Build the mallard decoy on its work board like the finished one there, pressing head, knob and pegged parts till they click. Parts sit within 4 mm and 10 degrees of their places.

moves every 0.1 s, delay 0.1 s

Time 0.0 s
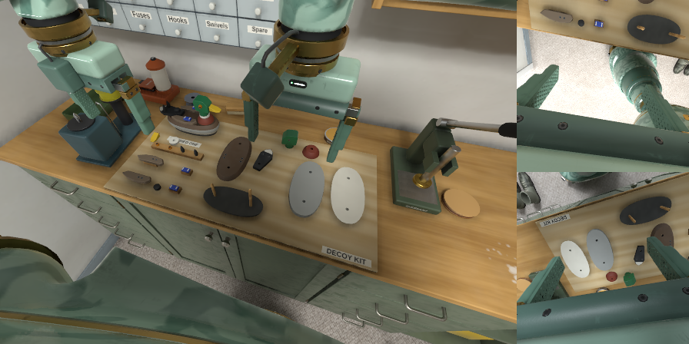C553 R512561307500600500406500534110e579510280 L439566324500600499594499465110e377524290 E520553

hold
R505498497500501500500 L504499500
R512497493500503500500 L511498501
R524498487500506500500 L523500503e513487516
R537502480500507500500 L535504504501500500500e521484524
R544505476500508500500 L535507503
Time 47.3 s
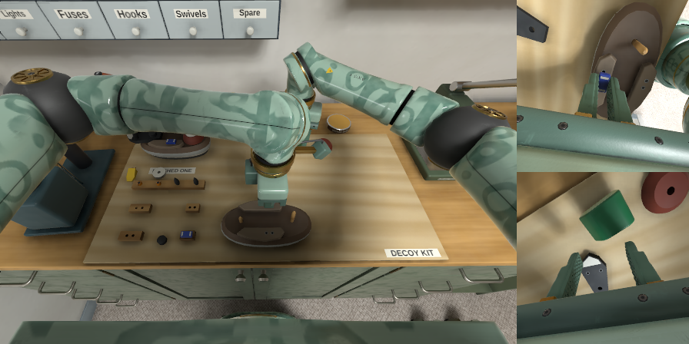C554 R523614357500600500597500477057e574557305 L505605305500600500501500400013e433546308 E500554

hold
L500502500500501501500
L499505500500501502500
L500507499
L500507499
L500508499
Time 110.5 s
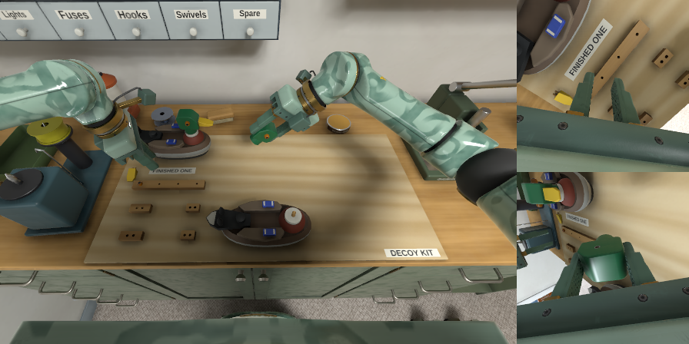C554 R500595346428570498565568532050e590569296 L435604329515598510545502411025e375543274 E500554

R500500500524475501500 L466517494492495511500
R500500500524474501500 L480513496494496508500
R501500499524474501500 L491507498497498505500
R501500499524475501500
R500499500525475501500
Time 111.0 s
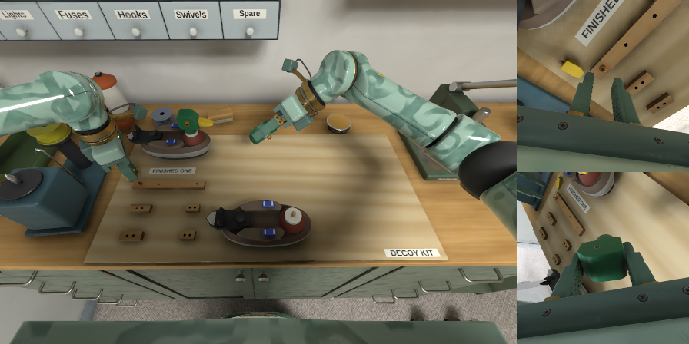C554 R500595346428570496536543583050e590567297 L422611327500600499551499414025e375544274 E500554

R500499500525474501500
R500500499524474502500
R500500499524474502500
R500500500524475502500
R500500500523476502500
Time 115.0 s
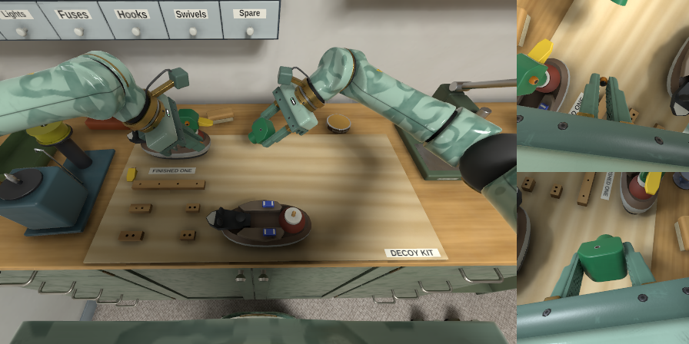C554 R500595347429570492464475590050e589564299 L470591334545584530534515407011e381546282 E500554

L549479507512505489500
L547482508512505489500
L538490509511503490500
L528498508509502493500
L519506508505501496500
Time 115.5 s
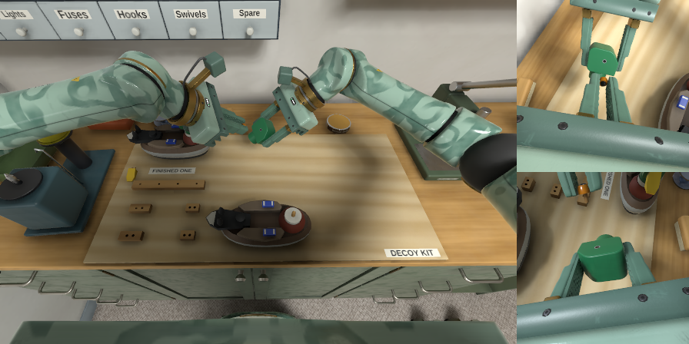C554 R500595347429570492464475590050e589564299 L493582339562567542531528409011e391551290 E500554

L513510508
L507508505
hold
hold
hold
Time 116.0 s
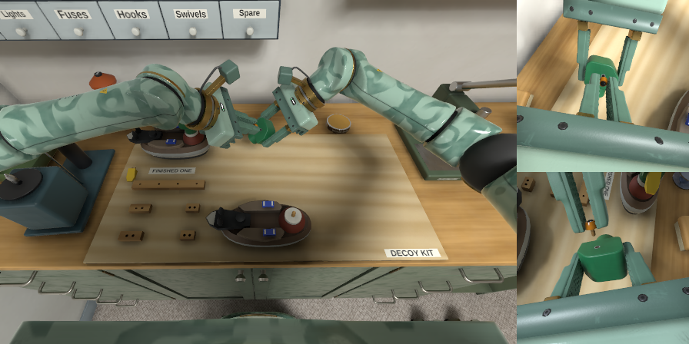C554 R500595347429570492464475590050e589564299 L498585342563564543531530410011e396555292 E500554

hold
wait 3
L499502500
L499504500500500499500
L501505500
L503505501
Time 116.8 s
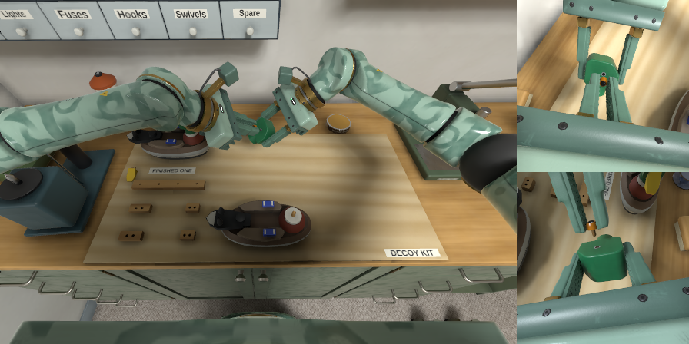C554 R500595347429570492464475590050e589564299 L497587342564564543531530410011e396556292 E500554

L505505502
L506505503
L506505504
L506505504
L506506504
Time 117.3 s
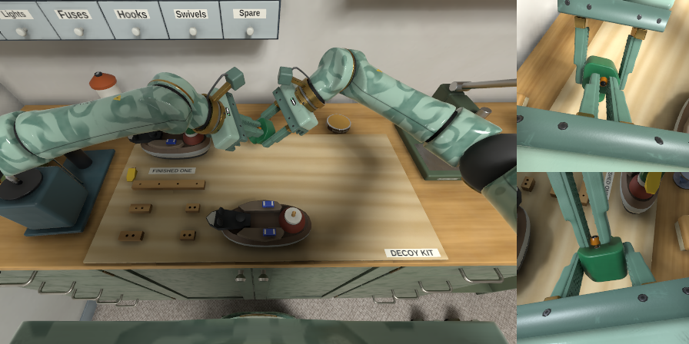C554 R500596347429570492464475590050e589564299 L500589344564564543531529410011e398558293 E500554

L506506503
L507508504
L508509504
R495495496500499502500 L507508504
hold
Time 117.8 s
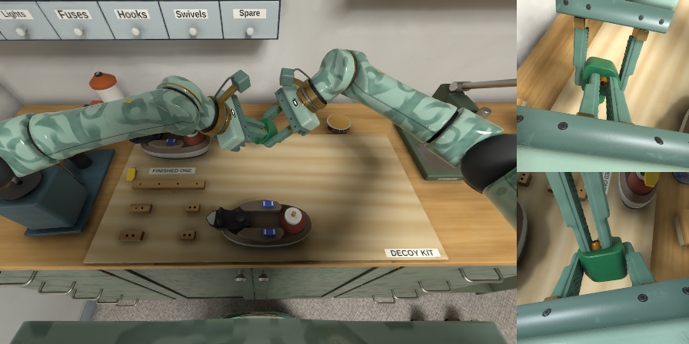C554 R502597348430571493465475590050e590564299 L502591345564564543531530410011e400560294 E500554

hold
hold
L504506502500500501511
hold
hold
hold
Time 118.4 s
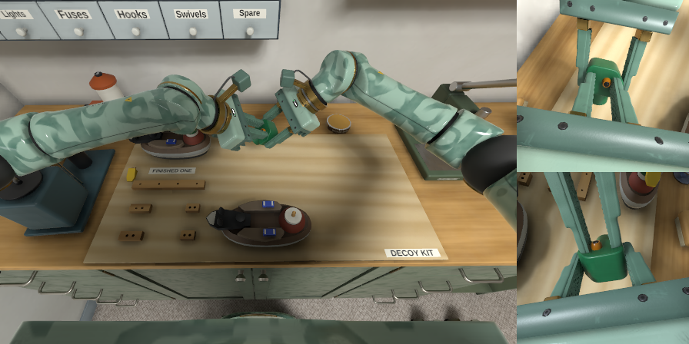C554 R502597347430571493465474590050e590564298 L502591346564564543531530410021e401559294 E500554

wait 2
L502503498
L496496494
L490490490
L486486489
R501497496502498498500 L478487490496497500500
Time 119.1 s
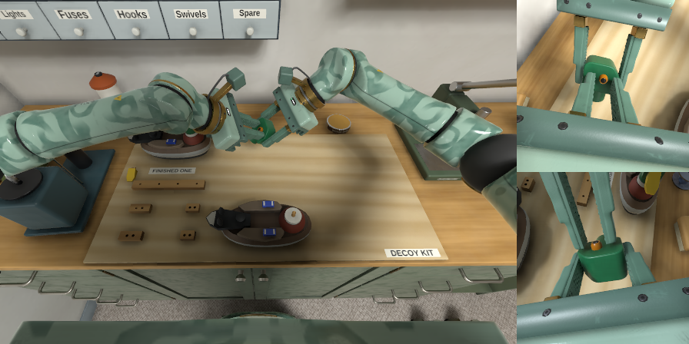C554 R500595347429570492465474590050e589564299 L499589343563564543531530410022e398558293 E500554

R503494492506494494500 L469493491488491501500
R507490483511488489500 L458502492481486502514
R511488471514483485500 L449509494478483504500e477479485
R514489461515479483500 L444514496477481505500
R515491456515477482500 L442515497478481505500
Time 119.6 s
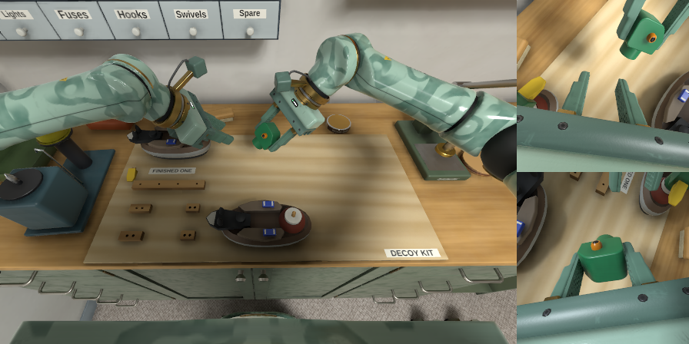C554 R504592337444582493443467576050e593558299 L479589339552577536550507414036e387550287 E500554

R516493454513476481500 L442517497480480505500
R517494454511475480500 L442518498481479506500
R517495453509474480500 L442519498482479507500
R517497453507473480500 L442519498483478508500
R516499456505473480500 L443519498484478509500
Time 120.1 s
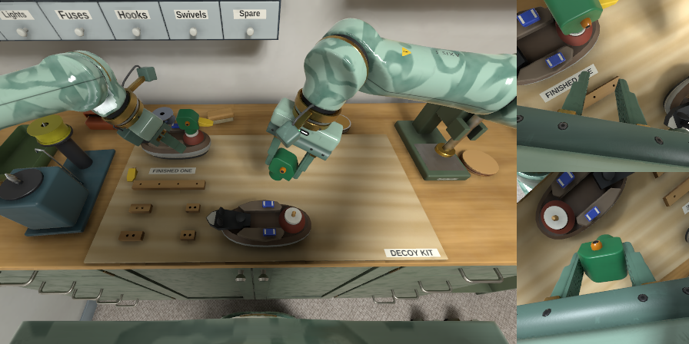C554 R513589313478597496408480535050e596542301 L448599338533592522578487439036e378545278 E500554

R515502460503474481500 L443520499485477510500
R512507470502479484500 L443521499486476511500
R507511484500487490500 L444522498487475512500
R503510494499494495500 L453521498489477512500
R501505498 L467518499492481510500
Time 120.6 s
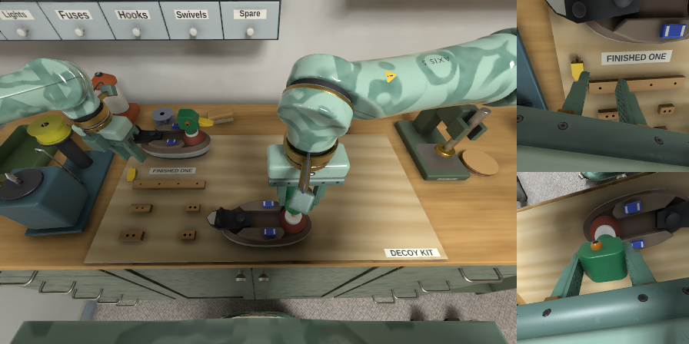C554 R519592298505600497400505499050e588531304 L419610337509599505598492482036e375544274 E500554

R501501499500499500500 L482512499495487507500
L493505499498494504500
hold
hold
hold
R500503500501500500500
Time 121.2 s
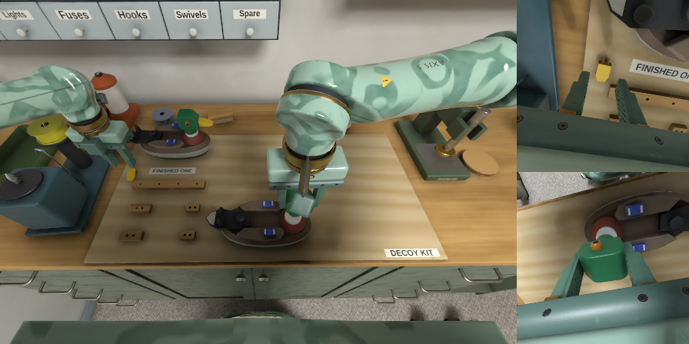C554 R519593298506600497400506498050e587531304 L412614337500600500600500497036e377544276 E500554

R500506500
R500507500
R500507500
R500508499
R500509499
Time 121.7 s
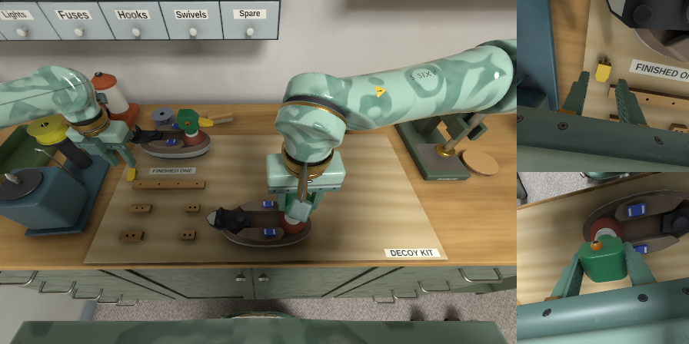C554 R519597298506600498400506498050e587533304 L412614337500600500600500497036e377544276 E500554

R500509500
R500510500
R500511500
R500512500e499511500
hold
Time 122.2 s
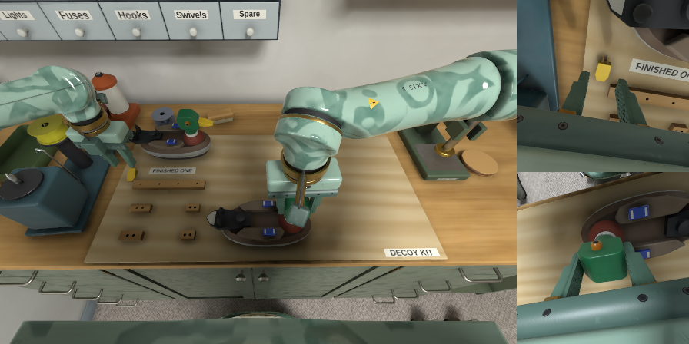C554 R519600299506600498400506498050e587535305 L412614337500600500600500497036e376545276 E500554

R500510500
hold
hold
R500505500 L500511500500499500500
R500502500500501500515 L500523500
R500501500 L500527500
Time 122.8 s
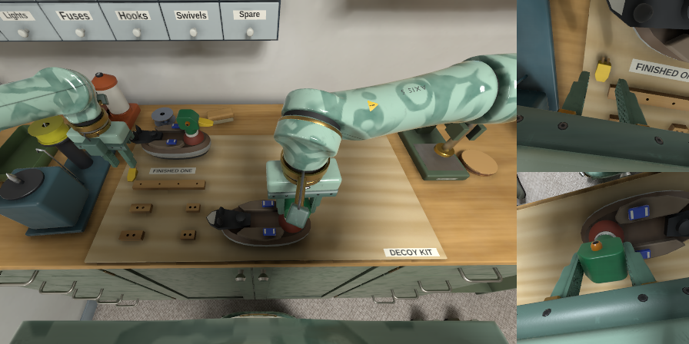C554 R519600299506600499400506498050e587536305 L412616337500600500600500498036e377545277 E500554

L500523500
L501513499
R500497499 L500504499500500500481
R500489499
R500480499
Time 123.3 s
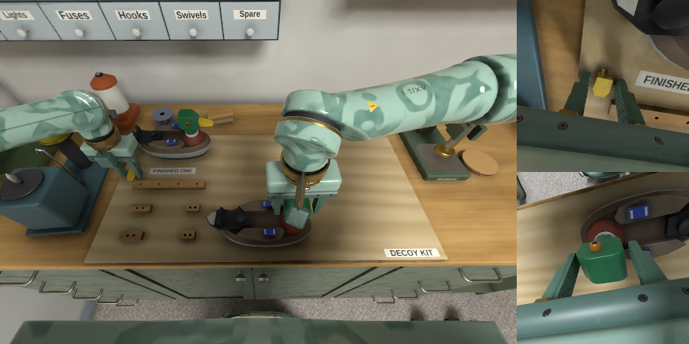C554 R519600299506600499400506499065e587536305 L412626337500600500600500498022e378549277 E500554

R500472500
R502470501 L500498499
R510475505 L500490499500501500500
R521484510500500501524 L502482499500505500500e498489500
R534491516 L509480498500516500500
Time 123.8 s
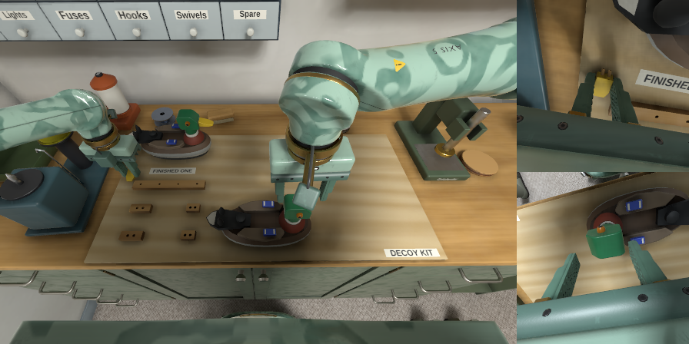C554 R521588299506600499400506499065e590528303 L412624337500600500600500498022e378549277 E500554

R544495520 L517482495500527500500
R548498522500500501500 L524483493499533500500
R548500522 L528482492499535500500
R548501523501500501500 L530482491500535500500
R548502523 L532482490500534500500
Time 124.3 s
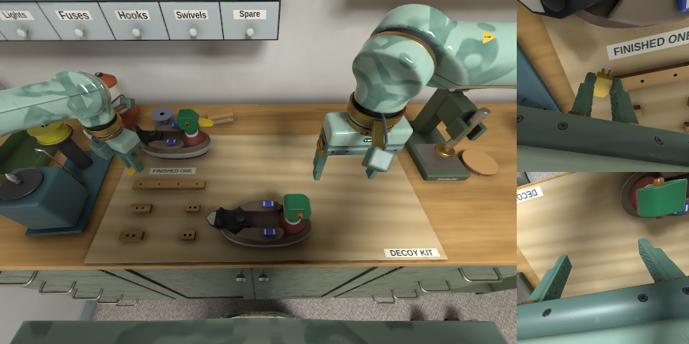C554 R542585310503600498400503499089e610526291 L421614334500600499588500452022e378545278 E500554

R548504522501500500500 L533482490500534500500
R548505523501500500500 L534482489499534500500
R548507523 L535482489499534500500
R545509521501500501500 L536482489500535500500
R535511516 L536483489500535500500
